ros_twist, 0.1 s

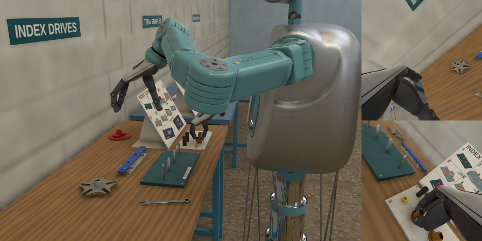R 428 -463 37, 0 0 -100, 95 30 0, 11, tips 16 33 124, 24 58 125, 6 59 125. L 430 279 387, 0 0 -100, -99 -17 0, 96, tips 15 12 123, 21 -106 124, 4 -106 125. Base. Camera 48 1169 632, 27 -92 -29, -96 -27 -2

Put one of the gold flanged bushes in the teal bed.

right_twist: {linear: {x: 0.000, y: 0.027, z: 0.099}, angular: {x: 0.00, y: 0.00, z: 0.00}}
right_gripper: {position: 0.000}
right_thumb: {thumb_x: 0.000, thumb_y: 0.000, thumb_z: 0.000}
right_index: {index_x: 0.000, index_y: 0.000, index_z: 0.000}
right_middle: {middle_x: 0.000, middle_y: 0.000, middle_z: 0.000}
left_twist: {linear: {x: 0.000, y: 0.000, z: 0.000}, angular: {x: 0.00, y: 0.00, z: 0.00}}
left_gripper: {position: 0.096}
left_thumb: {thumb_x: 0.000, thumb_y: 0.000, thumb_z: 0.000}
left_index: {index_x: 0.000, index_y: 0.000, index_z: 0.000}
left_middle: {middle_x: 0.000, middle_y: 0.000, middle_z: 0.000}
cmd_vel: {linear: {x: 0.000, y: 0.000}, angular: {z: 0.00}}
